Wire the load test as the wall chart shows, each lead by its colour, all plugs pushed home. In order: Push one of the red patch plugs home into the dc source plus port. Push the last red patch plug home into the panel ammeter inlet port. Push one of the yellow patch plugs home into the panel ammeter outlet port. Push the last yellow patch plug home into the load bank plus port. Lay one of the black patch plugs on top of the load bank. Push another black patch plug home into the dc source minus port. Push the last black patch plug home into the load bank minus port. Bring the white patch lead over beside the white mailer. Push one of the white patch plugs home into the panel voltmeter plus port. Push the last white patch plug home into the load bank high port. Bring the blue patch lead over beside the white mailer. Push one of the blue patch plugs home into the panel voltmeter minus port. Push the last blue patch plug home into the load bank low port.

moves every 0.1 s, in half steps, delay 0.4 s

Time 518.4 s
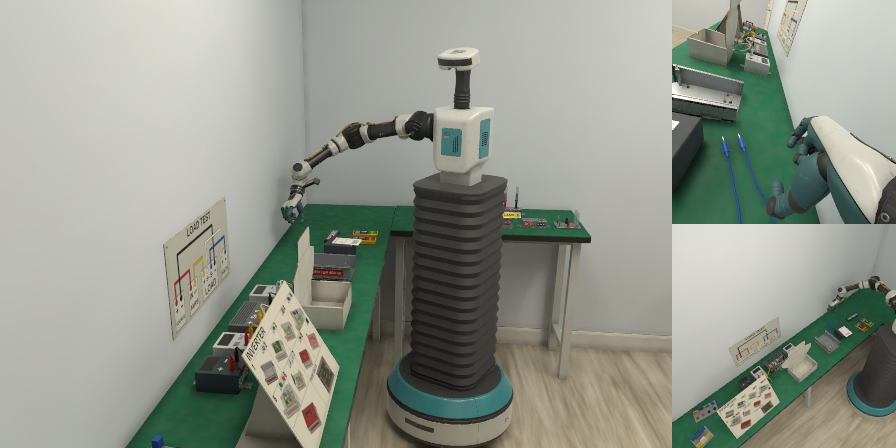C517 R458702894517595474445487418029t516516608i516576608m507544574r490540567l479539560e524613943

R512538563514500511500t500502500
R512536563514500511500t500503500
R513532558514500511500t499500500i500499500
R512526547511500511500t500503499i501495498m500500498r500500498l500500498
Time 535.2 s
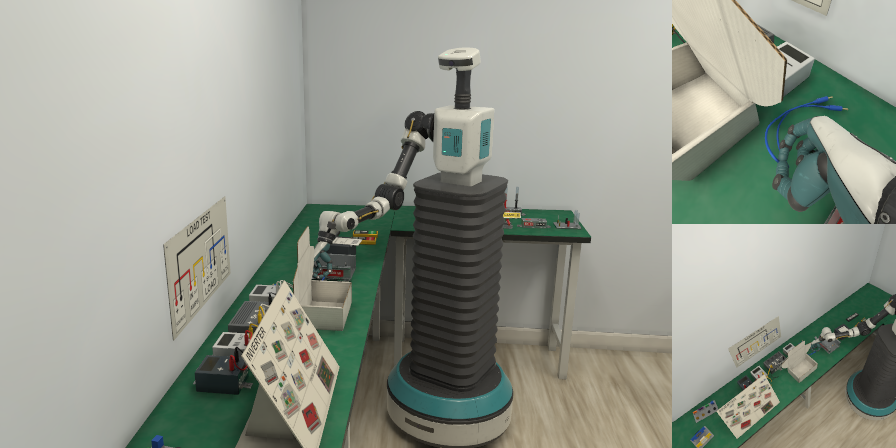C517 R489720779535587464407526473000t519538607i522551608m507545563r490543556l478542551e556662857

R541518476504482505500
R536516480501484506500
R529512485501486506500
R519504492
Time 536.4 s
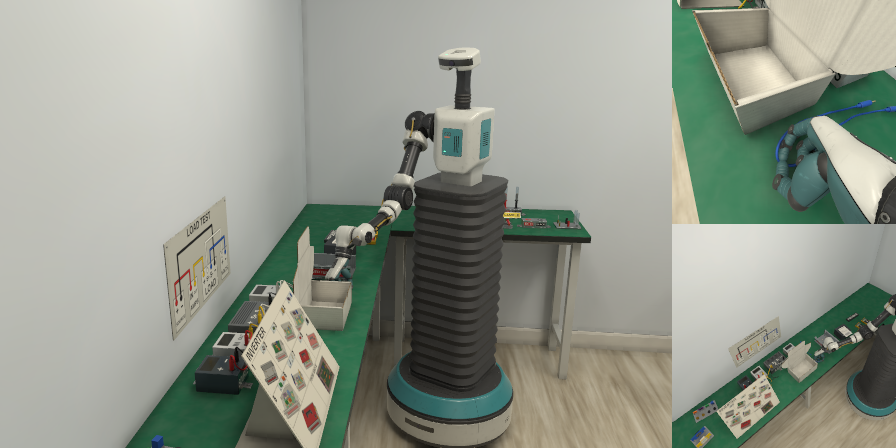C517 R507732770537590478416522450000t519538607i522551608m507545563r490543556l478542551e563661849

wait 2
Rt499506497i498495496r500499500l501499501
Rt499499499i498502498m500499504r499500503
Rt499491501i498512500m500500506r500496506l501498504
Rt500488501i498515500m500498507r500498505l500498505
Ri498513500m500499507l500499504
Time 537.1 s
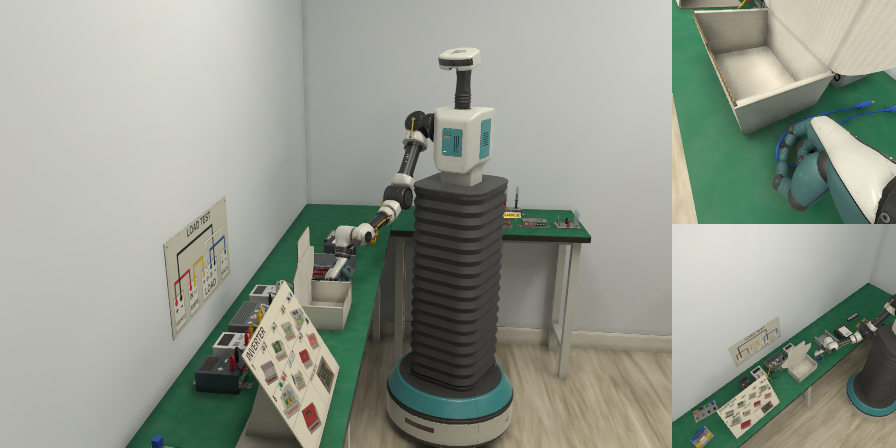C517 R507732770537590478416522450000t519538607i522551608m507545563r490543556l478542551e563661849

Rt500496500i498506500m500500505r500500502
Rt500499499i499503500r500500502l500500502
Rr500500502
Rr500500502l500500502
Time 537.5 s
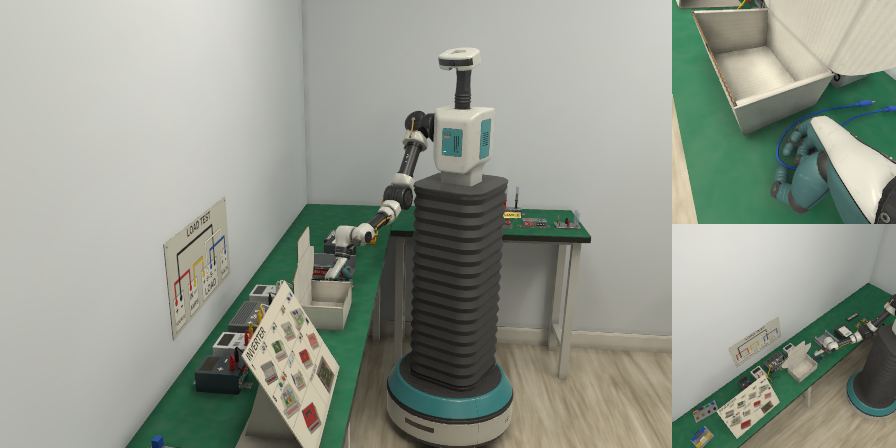C517 R507732770537590478416522450009t517529607i518564608m507543570r490540562l478540555e563661849

Rr500500502
Rr500500502l501500501
Rl501500501
Ri500500501
R503494500
R503476502
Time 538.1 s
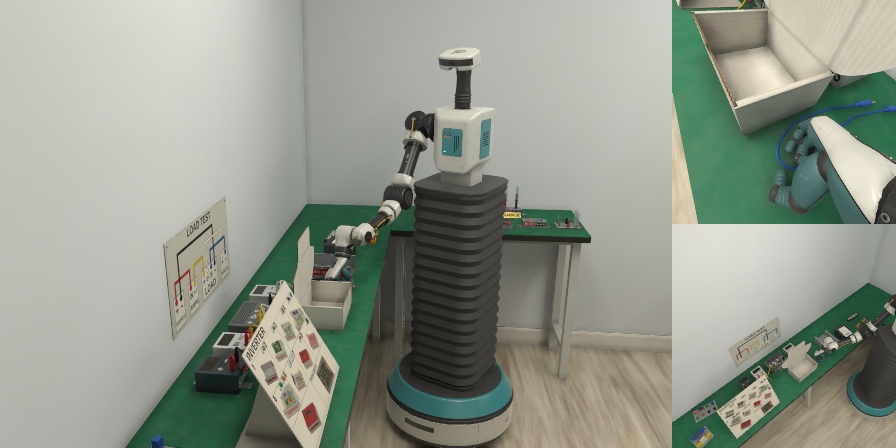C517 R507732770536590478416522450014t517527606i517567607m507544574r490540565l478540559e563661849

R505456504
R504438511
R505430519
R506430528
R508440526i500500499
R507462518
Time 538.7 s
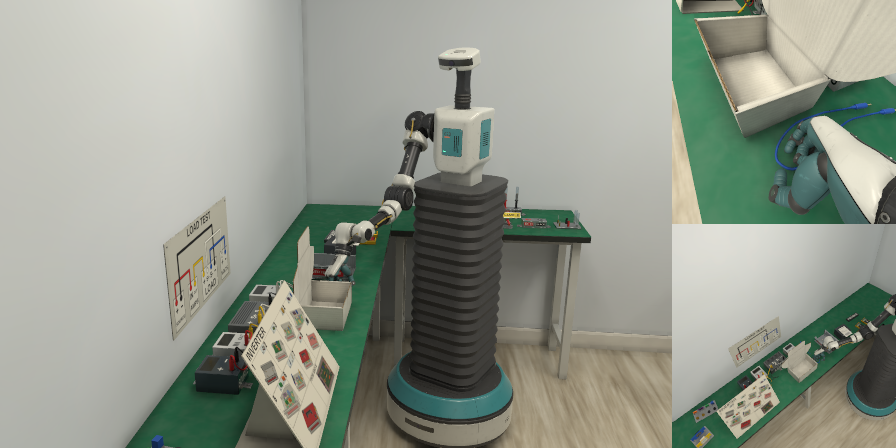C517 R507728770536591478416522450014t517527606i517568608m507544574r490541566l479540559e564662850

hold
hold
hold
hold
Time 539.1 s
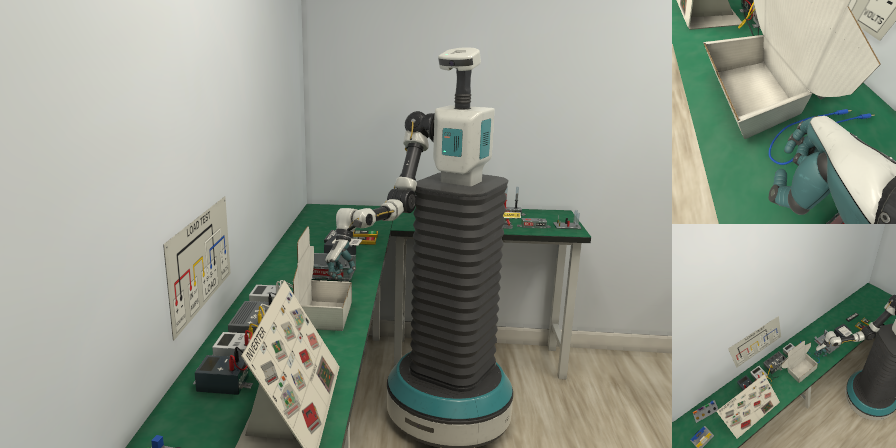C517 R508716774536591478416522450014t517527606i517567608m507544574r490541566l479540559e568666855

Rt500499501i500501502
Rt500494509i498508511
Rt500480517i497523517
Rt499469515i498530513
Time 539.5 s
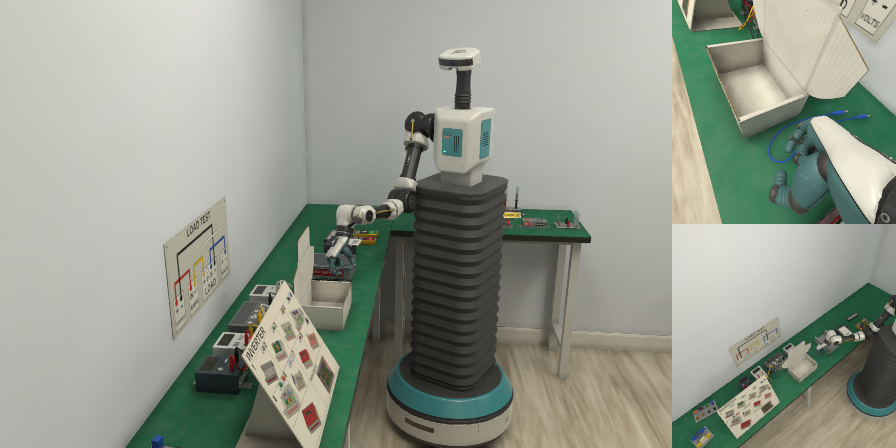C517 R508713775537590478416522450014t517527606i517567607m507544574r490541566l479540559e568666856

Rt500469507i500524505
Rt498481500i501514499
Rt498491499i501506499
hold
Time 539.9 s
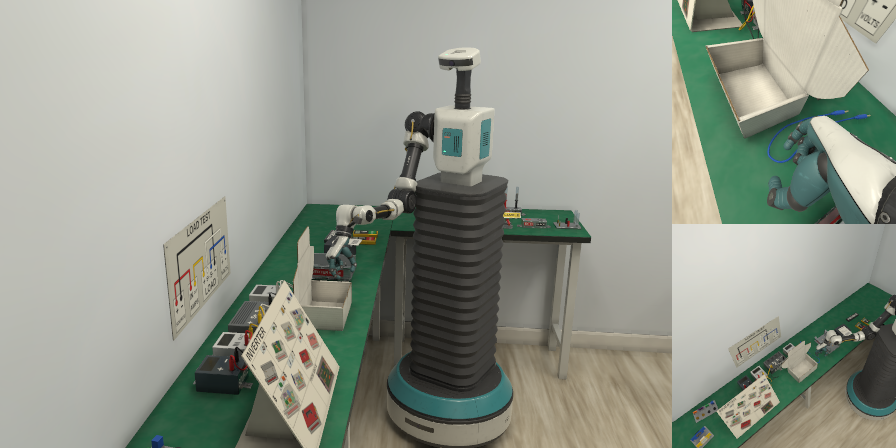C517 R508713775537590478416522450027t518519616i515578620m507544574r490541566l479540559e568666856

hold
R485484529502506507500t500512502i500489502
R468470558505514514500t500516502
R456458587507520520500t500515501i500487501
R455454601509524525500t500510500i500489500
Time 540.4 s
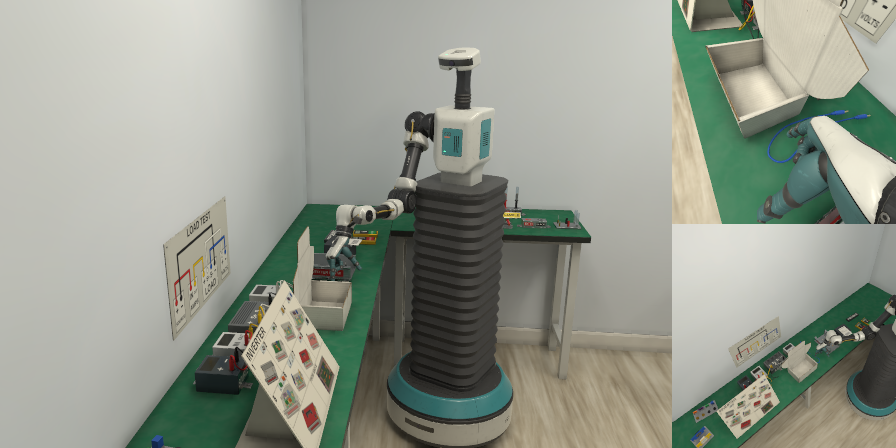C517 R508713775537590478416522450072t515488623i515606624m507544574r490541566l479540559e568666856

R457454611508526526500t500509499i500490499
R459458615509526527500t500511500i500490500
R466466620509526527500t500511500i500489500
R472474622510526526500t500510500i500488500
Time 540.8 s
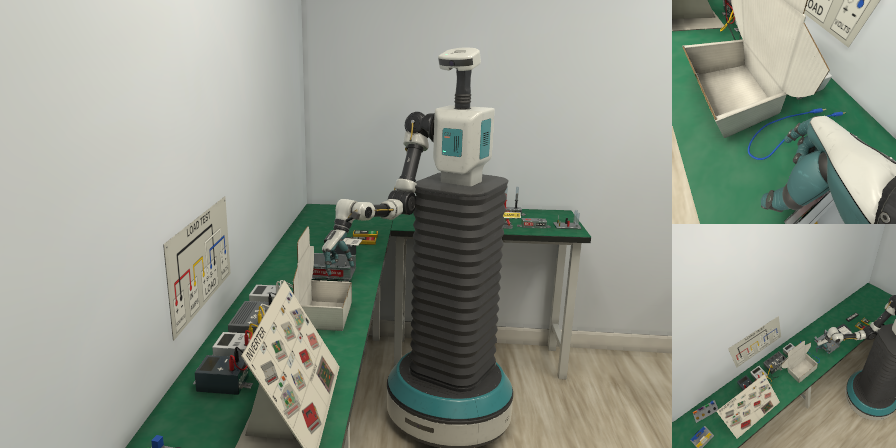C517 R502709786527594478411516458051t515502625i515593626m507544574r490541566l479540559e568670862

R476480626510526526500t500509500i500488500
R482484625512526527500t500509500i500488500
R488488627512524527500t500510500i500495500
R494492629512524527500t500504500i500495500
